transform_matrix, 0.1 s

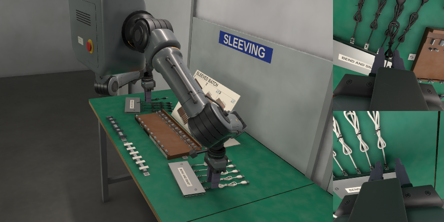R 260 -356 39, 0 0 -100, -30 -95 0, 30. L 430 424 68, 5 -1 -100, -23 -97 0, 20. Base. Camera -497 -1113 809, 52 75 -41, 83 -55 4
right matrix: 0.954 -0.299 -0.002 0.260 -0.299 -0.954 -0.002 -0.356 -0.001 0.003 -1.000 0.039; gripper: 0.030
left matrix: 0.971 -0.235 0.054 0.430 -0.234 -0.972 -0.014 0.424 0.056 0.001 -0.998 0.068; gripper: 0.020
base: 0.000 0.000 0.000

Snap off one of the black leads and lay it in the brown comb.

right matrix: 0.954 -0.299 -0.002 0.260 -0.299 -0.954 -0.001 -0.356 -0.001 0.002 -1.000 0.039
left matrix: 0.986 -0.166 0.010 0.393 -0.166 -0.986 -0.003 0.382 0.011 0.001 -1.000 0.068; gripper: 0.000
